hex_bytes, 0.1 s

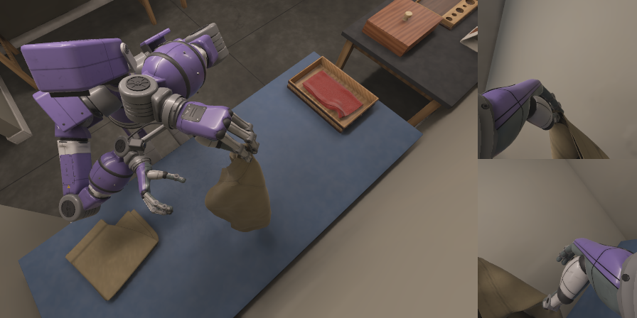R -205 666 170, 94 18 -28, -25 -20 -95, 79, tips 15 0 124, 21 94 125, 4 94 125, -13 94 121. L -2 415 183, 69 67 -28, -62 75 24, 0, tips 11 -50 120, 22 -56 125, 3 -60 127, -13 -52 122. Base. Camera 1059, -3 92 38, 100 3 0

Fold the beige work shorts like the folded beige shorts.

8008008008008008002E1800800800800800800800800800800800800800800800800800800FEB8008008008008008008008008008008008008028AC804
